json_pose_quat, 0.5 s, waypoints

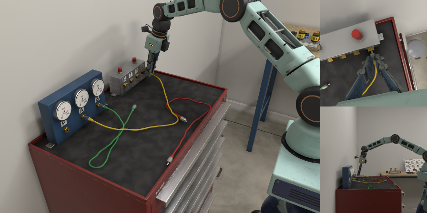R 703 -248 56, 25 0 -97, -1 -100 -1, 13. Base. Camera 100 759 646, 40 -73 -55, -88 -48 0
{"arm": {"position": [0.703, -0.248, 0.056], "rotation": [0.002, -0.992, 0.007, -0.125], "gripper": 0.013}, "base": [0.000, 0.000, 0.000]}

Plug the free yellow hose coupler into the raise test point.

{"arm": {"position": [0.723, -0.246, 0.058], "rotation": [0.002, -0.990, 0.004, -0.144], "gripper": 0.000}, "base": [-0.001, 0.000, 0.000]}
